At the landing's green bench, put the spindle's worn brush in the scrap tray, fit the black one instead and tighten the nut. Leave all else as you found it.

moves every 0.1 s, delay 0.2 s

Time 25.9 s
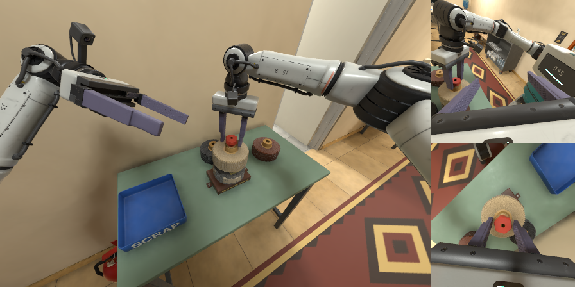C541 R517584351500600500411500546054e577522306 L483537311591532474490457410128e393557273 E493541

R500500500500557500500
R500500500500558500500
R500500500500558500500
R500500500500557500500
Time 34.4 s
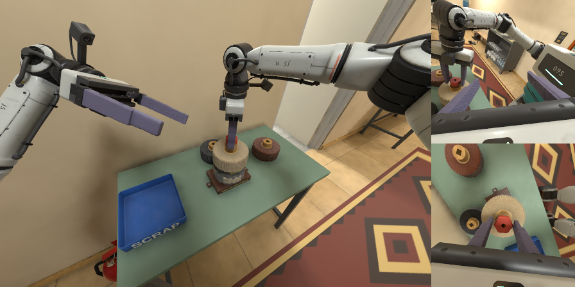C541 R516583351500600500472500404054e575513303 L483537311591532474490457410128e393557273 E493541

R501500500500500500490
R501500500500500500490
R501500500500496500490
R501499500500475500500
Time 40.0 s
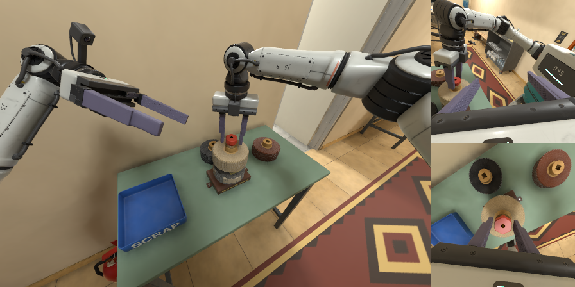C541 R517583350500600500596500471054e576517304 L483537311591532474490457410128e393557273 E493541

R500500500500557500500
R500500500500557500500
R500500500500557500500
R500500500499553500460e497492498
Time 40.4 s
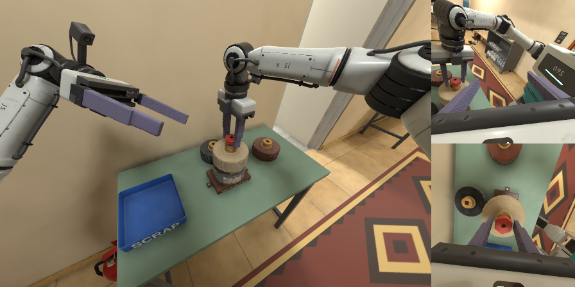C541 R516583351500600500540501408054e576515304 L483537311591532474490457410128e393557273 E493541

R500500500499533500460
R500500500500511500460
hold
R500499500500500500500
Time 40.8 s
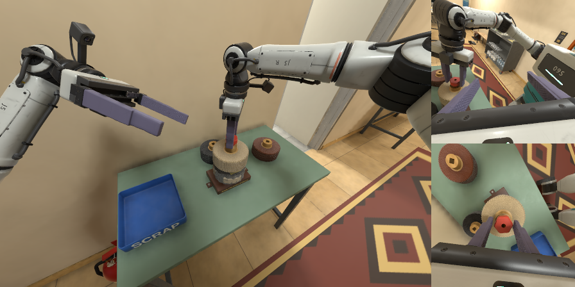C541 R517583351500600500469500405054e575512303 L483537311591532474490457410128e393557273 E493541

R500499501500500500460
R500499501500496500490
R500499500500476500490
R500499500500455500490
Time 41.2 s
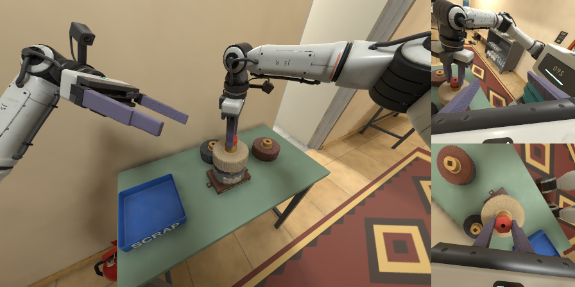C541 R517583350500600500469500405042e575513303 L483537311591532474490457410128e393557273 E493541

R500499501500446500500
R500499501500444500500
R500498501500444500500
R500498501500444500500
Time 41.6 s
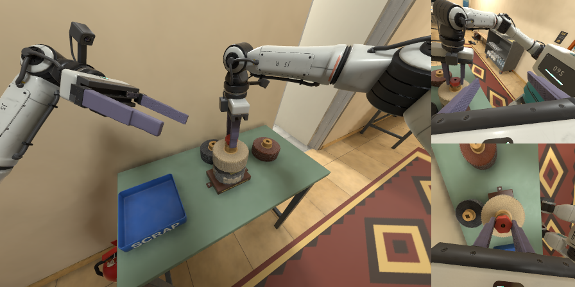C541 R516583350500600500535500406042e576515304 L483537311591532474490457410128e393557273 E493541

R500498501500444500500
R500498501500444500500
R500498501500444500500
R500498501500444500500
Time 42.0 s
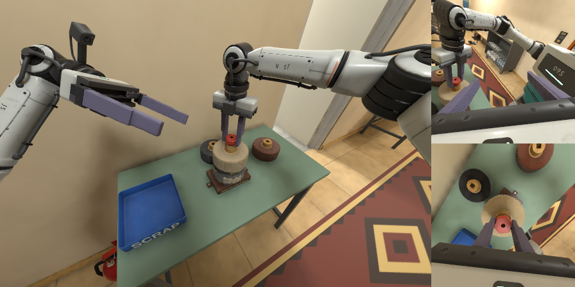C541 R517583350500600500589500455042e576517305 L483537311591532474490457410128e393557273 E493541

R500497501500444501500
R499497501500443501500e500500500
R499497501500443501500
R499497501500444501500
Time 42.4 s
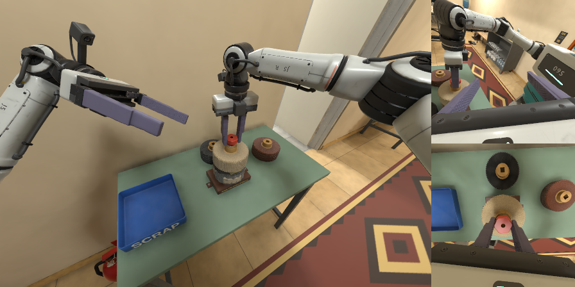C541 R517583350500600500588500547042e577519305 L483537311591532474490457410128e393557273 E493541

R499497501500444501500
R499496501500444501500
R499496501500444500500
R499496501500444500500
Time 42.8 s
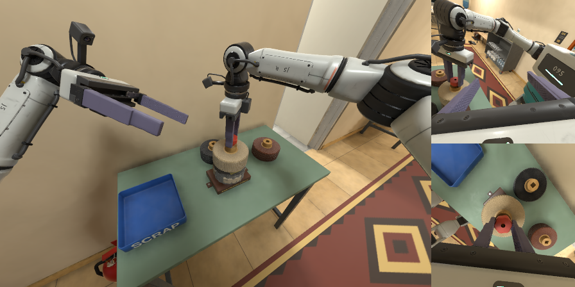C541 R517583350500600500521500598042e577521305 L483537311591532474490457410128e393557273 E493541

R499496500499444500500
R499496500499444500500
R499496500499444500500
R499495500500447500500
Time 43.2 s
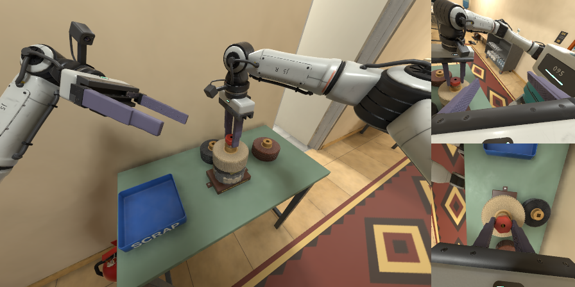C541 R517583350500600500441500580042e577523305 L483537311591532474490457410128e393557273 E493541

R500499500500467500500
R501501500500489500500
hold
hold
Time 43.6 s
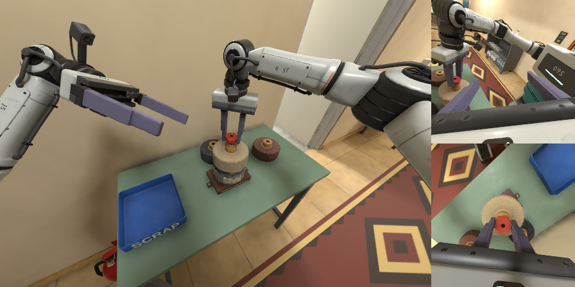C541 R517582351500600500405500532042e576523306 L483537311591532474490457410128e393557273 E493541

R500491500 L505505506500496505495
R502483499 L512511513500490510487
R516482495e514488495 L518517520500485515500
R531488491 L522522525500482519484
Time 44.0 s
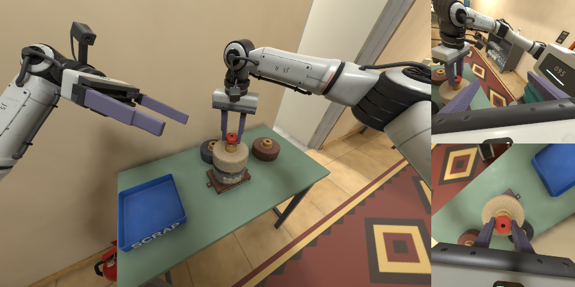C541 R517580351500600500405500532042e576523306 L483538312591535476493456410128e393557273 E493541

R543496488 L524523527500480521500
R549503487 L523523528501480521491
R550507486 L521523528501480521500
R549510486 L521522527500479521491
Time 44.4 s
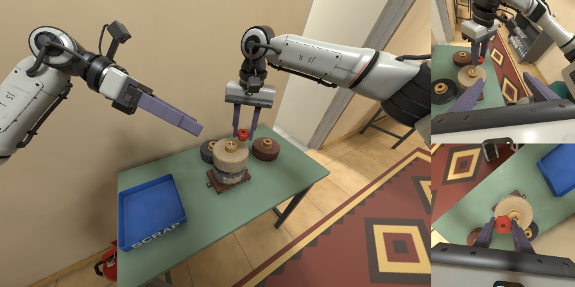C541 R531575346500600501405499532042e593520300 L494549324579562502533460414098e397546279 E493541

R546517487 L520522526500479521500
R541526488 L519522525500480521493
R531537491 L519523525500481520500
R522545494 L519525525501482518495
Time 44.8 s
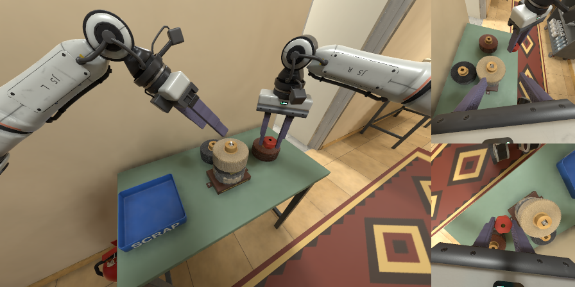C541 R552582340500600500405499532042e611526290 L503559336551583522567477430081e412533288 E493541

R513549497e509515493 L520530524501485515500
R506550499 L520535522500489512500
R504551499500499500500 L518538518500494506500
R504552499 L515538513
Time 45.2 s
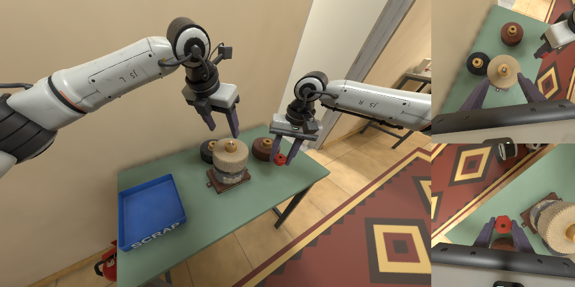C541 R561601338500600500405500532042e616532287 L512570347522592531586497449076e434527294 E493541

R503550499 L508535506
R503546499 L503528501
R502536500 L500518500
R501525500 L500510500
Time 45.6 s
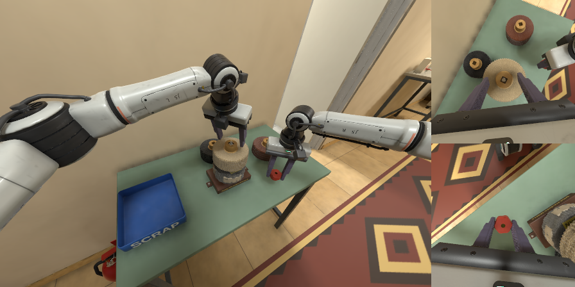C541 R562623337500600499405500531042e615541287 L517585351518593532588500452076e439534294 E493541

R500516500 L500505500
R500510500500500500521 L500502500500500501460
L500500500500500501460
R500501500 L500499500500500500460
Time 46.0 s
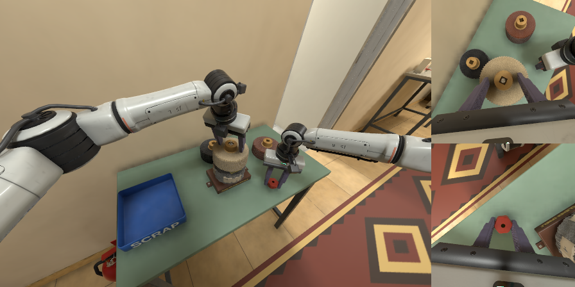C541 R563634337500600500405500531042e614544287 L517589351518593532588500452076e439535294 E493541

L500500500
L500500500500500500460
L499500500500500500460
L499500500500500500490
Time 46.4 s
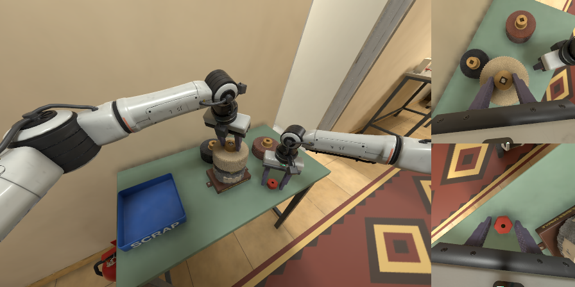C541 R563635337500600499405500531063e614544288 L517589351518593532587500452045e439535294 E493541

L500500500500500500490
L500500500500500500490
hold
hold
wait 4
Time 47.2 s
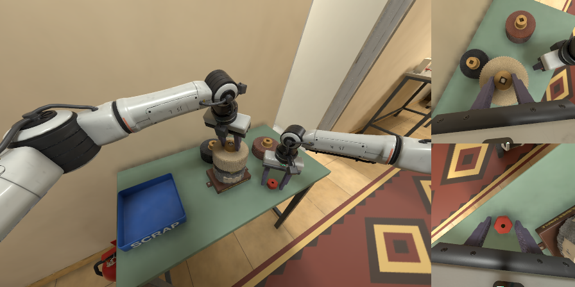C541 R563634337500600499405500531063e614544288 L517589351518593532587500452045e439535294 E493541

R500491500 L500492500
R500480500500501500500 L500481500
R499466500500502500500 L500465500
R499456499500506501503 L500454500
R500452499498518502500 L500448500
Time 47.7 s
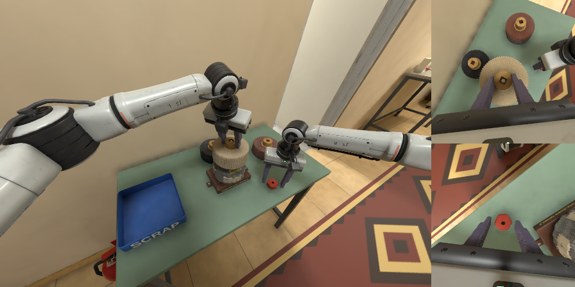C541 R563628337500600500405500532063e615543287 L517584351518593532587500452045e439533294 E493541

R499452499497531504506 L497448499
R498453500496540506500 L484458494501496500500
R497456500496544506503e506484493 L469472488501492500500
R494458501496546506500 L456486485500490500500
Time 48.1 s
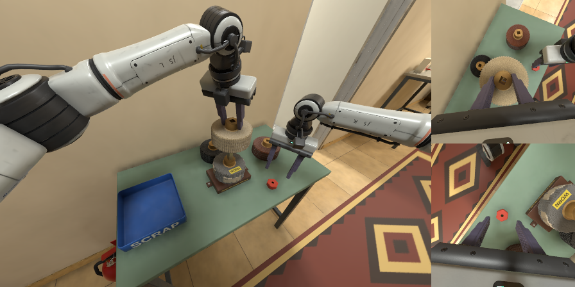C541 R562607337495600498422497562069e617536285 L516562351518593532588500452045e442522293 E493541

R491459502496546506500 L450496483499489500500
R485463504497546506500 L449499482500488500500
R477467507498546506503 L448500481500488500500
R468471510500546506500 L448501481499488500500
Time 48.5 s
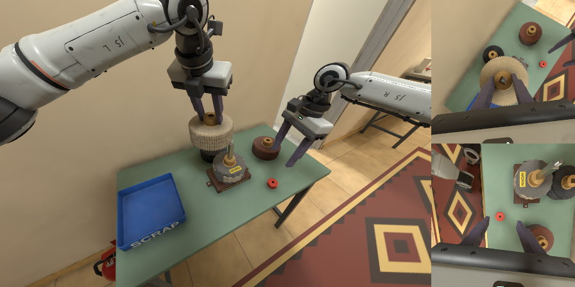C541 R558586338483599501489497599072e620528282 L493556343511593536595500469045e421519290 E493541

R462476512501545506500 L448501481499488500500
R457481513502542505500e481485516 L448501481499488500500
R454485514503540505500e474484520 L448501481499488500500
R452489515503538505500e469484521 L448501481499488500500
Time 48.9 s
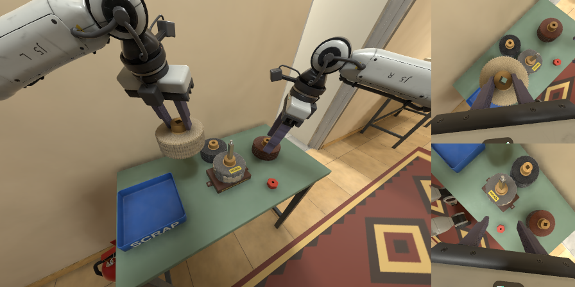C541 R542576343480597515554498584075e614524287 L471557335505593537599500487045e402521282 E493541

R454493515503536504500 L448501481499488501500
R459507512502530503500 L449499481500488501500
R467524509502523503500 L449499481500488500500
R480540506502513502500 L449499481500488500500
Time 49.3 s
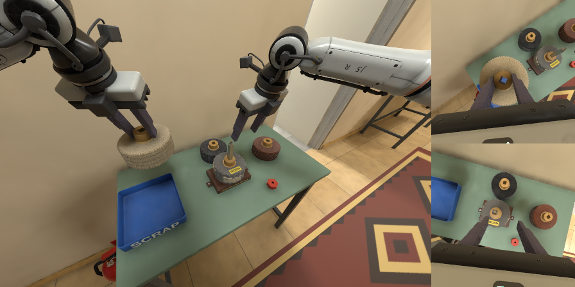C541 R522574350487595528589499546075e598518297 L448557327498593537600500505045e387523270 E493541

R491548503 L449500481499488500500
R497551500500500501500 L449500481499488500500
R500549500 L449499481500488501500
R501541500 L449499481500488501500
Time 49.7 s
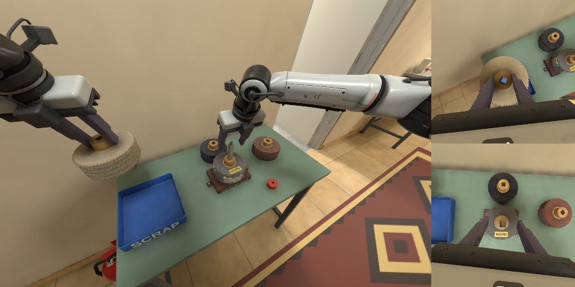C541 R516594351489594531594500535075e593526301 L425558318492593536597499523045e375526254 E493541

R501532500 L450499481500488500500
R501520500e498505501 L456499483500489500500
R500511500e499501501 L464500486500491501500e493502474
R500504500 L477499491500494501500
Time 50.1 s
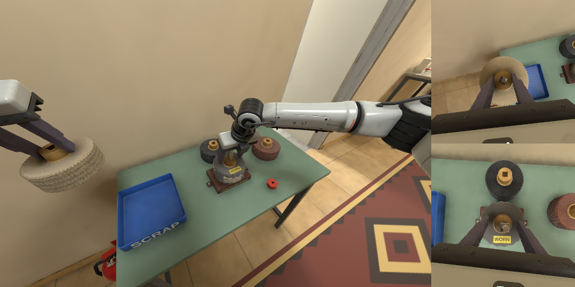C541 R516608351488594531594500535075e593532302 L403557310486593534592499540045e368529238 E493541

R500502499500500500460 L488499496
R501500500500500500460 L495499499500499500500
R500499500500500500460
R500499500500500500460
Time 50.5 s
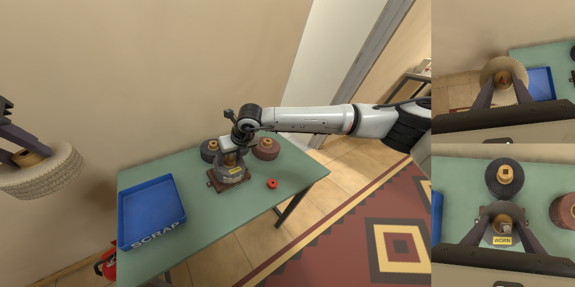C541 R516610351488594531594500535069e593533302 L396558308483593533589500545045e367530232 E493541

R500500500500500500460
R500500500500500500490
R500500500500500500490
R500500500500500500490
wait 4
R500491500
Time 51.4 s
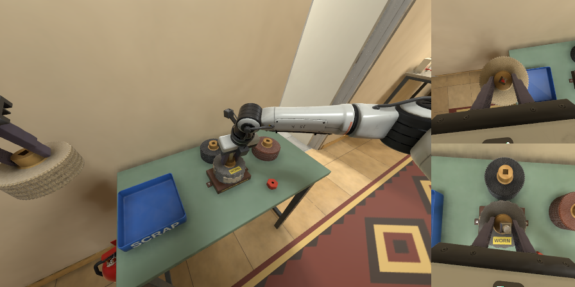C541 R516610351488594531594500535045e593533302 L396558308483593533589500545045e367530232 E493541

R500481500
R500467500
R500456500
R500448500
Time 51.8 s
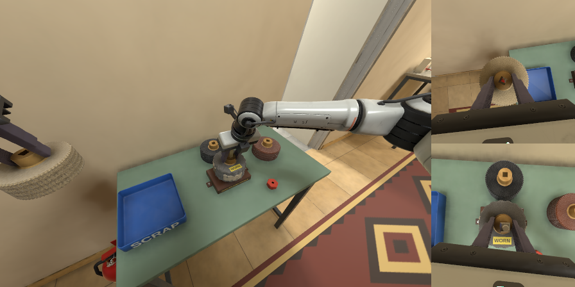C541 R516602351488594531594500535045e593530301 L396558308483593533589500545045e367530232 E493541

R500447500
R500447500
R500447500
R499446500e495474495
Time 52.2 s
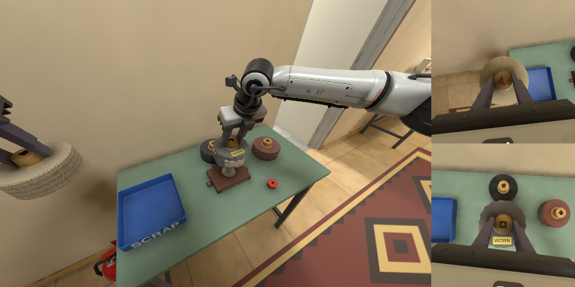C541 R516582351488594531594500535045e593523300 L396558308483593533589500545045e367530232 E493541

R496449498501499500500e491474496
R481463489501495500500
R466479481500492500500
R457492477500490500500
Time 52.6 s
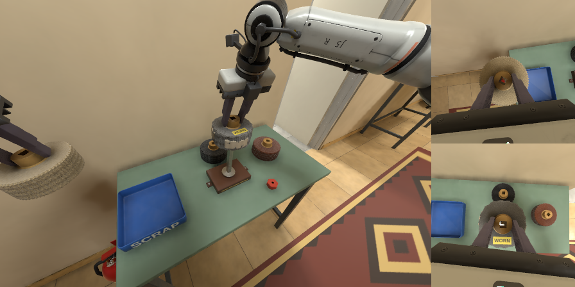C541 R513559349487594530592500538045e589510299 L396558308483593533589500545045e367530233 E493541

R454500475500489500500
R453506474501489500500
R454510474501489501500
R456516475500489501500
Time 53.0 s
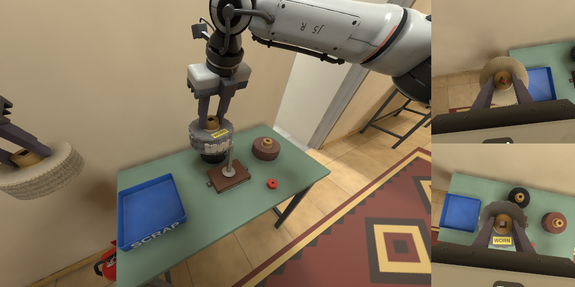C541 R493558339483594528585499552045e576508302 L396558308483593533589500545045e367530232 E493541

R458520477499489500500
R460525478500489500500
R461529478500490501500
R463531478500490501500
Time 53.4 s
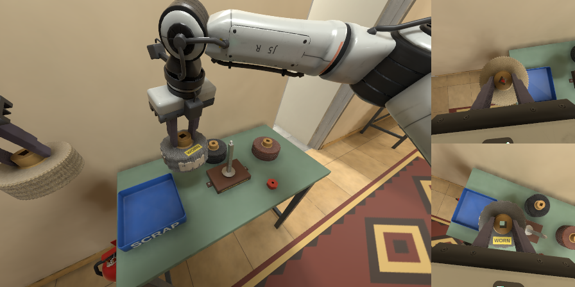C541 R474567328479594525575499566045e563512304 L396558308483593533589500545045e367530232 E493541

R465532480500491500500e472513501
R465533480500491500500e471513499
R465533481500491501500
R469533482500492501500
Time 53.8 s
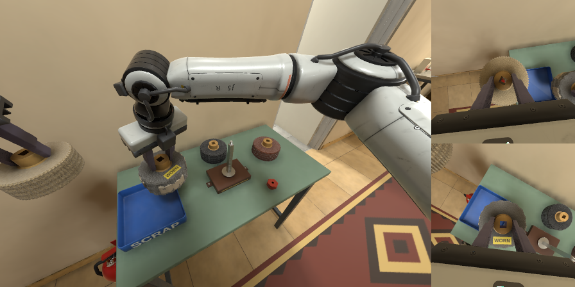C541 R457582319475594521565500576045e550518305 L396558308483593533589500545045e367530233 E493541

R474533485500493500500
R482532489
R489528493
R495519497500499501500
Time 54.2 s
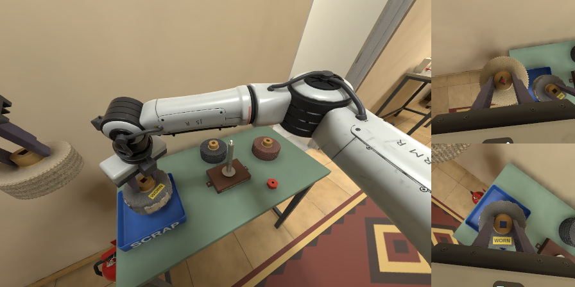C541 R446597313473594519557500582045e539526304 L396557308483593533589500545045e367529233 E493541

R498510498
R500504499
hold
hold
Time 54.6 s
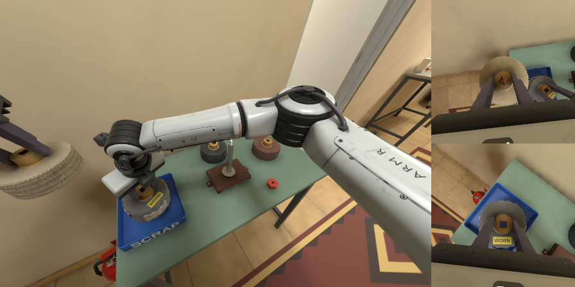C541 R444603312472594518556500583045e537529304 L396557308483593533589500545045e367530233 E493541

R500498500
R500499500
R500505500
R500513500
R499520500
R499525500
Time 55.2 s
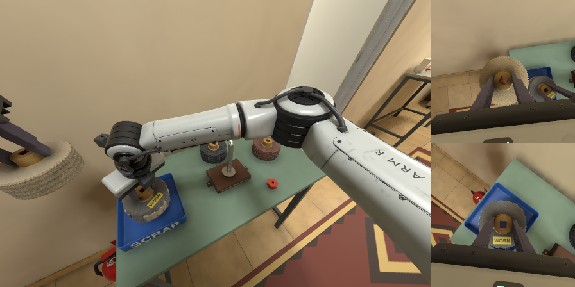C541 R444605312472594518556501583045e537531304 L396557308483593533589500545045e367530233 E493541

R500525500
R501520500
R500512500
R500507500501500500531
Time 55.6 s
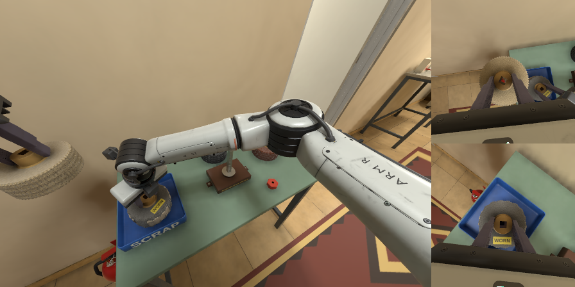C541 R444615312472594518556500583045e536535303 L396557308483593533589500545045e367530233 E493541

R500503500
hold
hold
hold
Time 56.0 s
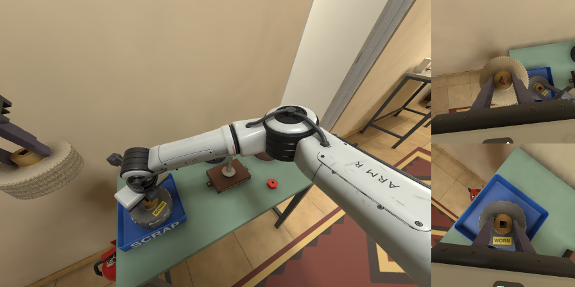C541 R443618312472594519556500583045e535538303 L396557308483593533589500545045e367530233 E493541

hold
hold
hold
R501490500
R501479500
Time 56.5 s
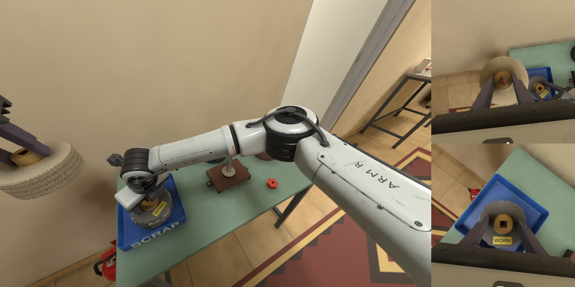C541 R444619312472594519556500583076e535538303 L396557308483593533589500545045e367530233 E493541

R502466502500501500500
R504456505
R511456515500504500500
R519462526500506500500
